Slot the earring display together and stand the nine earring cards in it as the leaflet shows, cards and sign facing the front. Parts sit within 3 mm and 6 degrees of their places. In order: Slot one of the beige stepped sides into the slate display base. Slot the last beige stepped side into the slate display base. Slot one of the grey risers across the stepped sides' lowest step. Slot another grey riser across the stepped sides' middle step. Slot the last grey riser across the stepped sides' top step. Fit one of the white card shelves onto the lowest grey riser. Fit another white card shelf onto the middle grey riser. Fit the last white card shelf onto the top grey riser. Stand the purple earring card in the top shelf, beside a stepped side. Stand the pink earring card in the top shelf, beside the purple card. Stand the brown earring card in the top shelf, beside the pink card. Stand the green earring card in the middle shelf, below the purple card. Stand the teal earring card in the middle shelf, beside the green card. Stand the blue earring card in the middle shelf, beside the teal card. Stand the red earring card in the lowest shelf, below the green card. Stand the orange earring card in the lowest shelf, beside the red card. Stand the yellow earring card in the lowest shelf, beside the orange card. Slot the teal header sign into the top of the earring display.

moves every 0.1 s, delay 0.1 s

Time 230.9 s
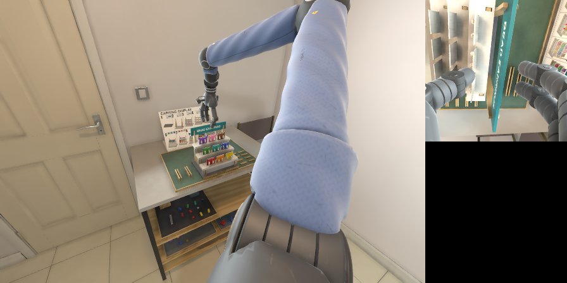C528 R494587476494599513447486584058t500459677i515539678m485539678e572474384 E438528

R506491465502488499500
R506492464501489499500
R505493464501489499500
R505494463501489499500e516492482
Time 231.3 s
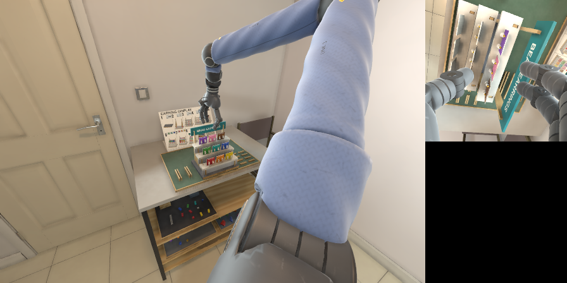C528 R497584461492599515433484573060t500458677i515540678m485540678e581470376 E438528

R506494463501489499500
R506494463502488499500
R505494467502488499500
R505495471501489498500
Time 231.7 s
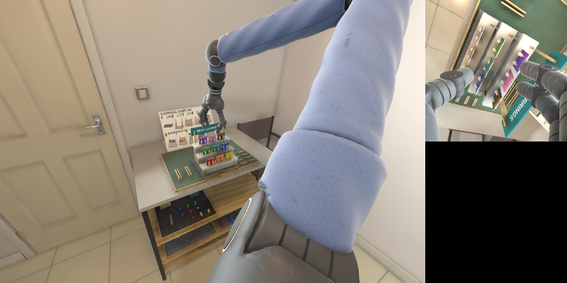C528 R499582446491598517421483559060t500458677i515540678m485540678e590466366 E438528

R503497478501489498500
R502498485501490499500e511506497
R502498492501494499500e509509502
R501499497
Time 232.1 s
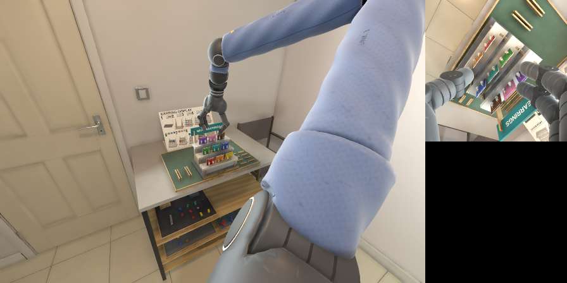C528 R500581438490598518413483546060t500458677i515540678m485540678e595465361 E438528

hold
hold
hold
hold
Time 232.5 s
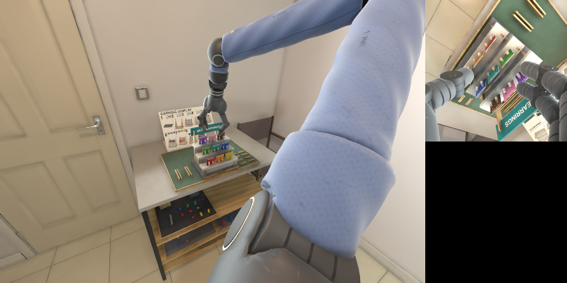C528 R500581438491598518412484545060t500458677i515540678m485540678e595465361 E438528

hold
hold
hold
hold
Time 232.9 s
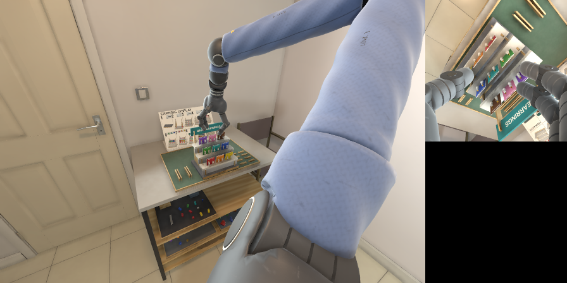C528 R500581438491598518412483545060t500458677i515540678m485540678e595465361 E438528

hold
hold
hold
hold
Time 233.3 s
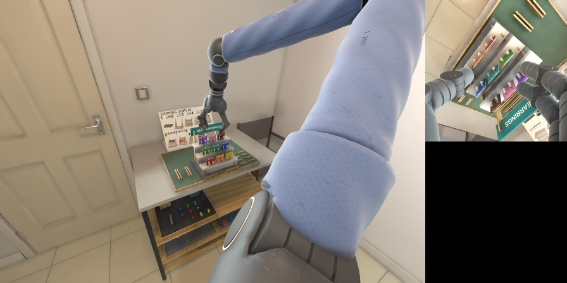C528 R500581438491598518412484545060t500458677i515540678m485540678e595465361 E438528

done
